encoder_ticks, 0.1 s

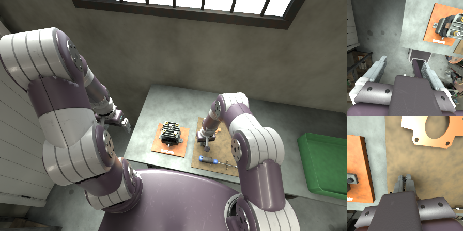R joints -17 63 32 74 -1 11 2, 430 -75 825, 0 0 -100, 29 -96 0, 9. L joints 31 8 27 123 0 23 -31, 298 332 1089, 0 0 -100, 0 -100 0, 94. Torso joints 859. Base. Camera 12 16 1722, 54 11 -84, 21 -98 0
1852,2761,2411,2890,2032,2176,2067,9,2401,2135,2357,3443,2049,2305,1694,94,859,0,0,2048

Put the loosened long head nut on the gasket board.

1852,2761,2413,2890,2033,2172,2064,0,2401,2136,2356,3443,2049,2306,1695,94,859,0,0,2048
